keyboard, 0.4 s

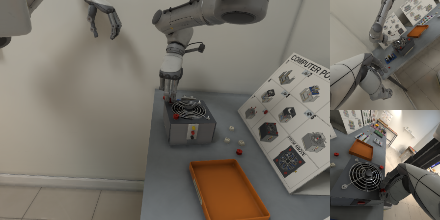R 45 328 653, -1 100 -5, -28 -5 -96, 10, tips 16 36 134, 26 61 135, 7 63 135, -11 47 60. L -224 168 837, 0 100 0, -100 0 10, 49, tips 13 -18 134, 25 -84 135, 6 -84 135, -11 -84 131. Base. Camera 438, 3 50 86, 100 -7 0

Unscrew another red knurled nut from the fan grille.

R> a1 r3 e25 z2 thumb 0 -10 2 index 1 4 1 middle 0 5 1
